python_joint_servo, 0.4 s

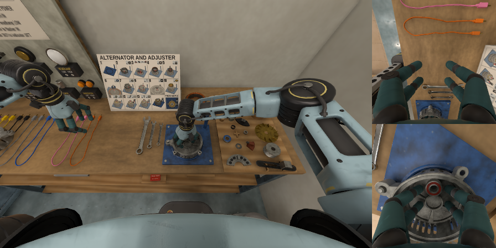R joints 88 14 -111 93 -95 67 -37, 425 3 21, 3 2 -100, 47 -88 0, 38, tips 19 -27 131, 19 27 131, -19 30 131, -19 -30 131. L joints 104 83 -104 106 -89 89 23, 425 416 158, 0 0 -100, 100 1 0, 44, tips 19 30 131, 19 -30 131, -19 -30 131, -19 30 131. Torso joints 741. Base. Head 0 54. Camera 126 2 579, 58 0 -81, 0 -100 0
right.servo_j([1.533, 0.240, -1.944, 1.628, -1.663, 1.168, -0.644])
right.gripper.move(0.038)
right.move_thumb(0.019, -0.027, 0.131)
right.move_index(0.019, 0.027, 0.131)
right.move_middle(-0.019, 0.030, 0.131)
right.move_ring(-0.019, -0.030, 0.131)
left.servo_j([1.811, 1.451, -1.820, 1.846, -1.548, 1.549, 0.400])
left.gripper.move(0.044)
left.move_thumb(0.019, 0.030, 0.131)
left.move_index(0.019, -0.030, 0.131)
left.move_middle(-0.019, -0.030, 0.131)
left.move_ring(-0.019, 0.030, 0.131)
torso.move(0.741)
base.move(0.000, 0.000, 0.000)
head.move(0.001, 0.950)

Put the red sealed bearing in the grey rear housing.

right.servo_j([1.532, 0.237, -1.944, 1.625, -1.664, 1.168, -0.642])
right.gripper.move(0.031)
right.move_thumb(0.019, -0.024, 0.134)
right.move_index(0.019, 0.024, 0.133)
right.move_ring(-0.019, -0.030, 0.132)
head.move(0.000, 0.950)
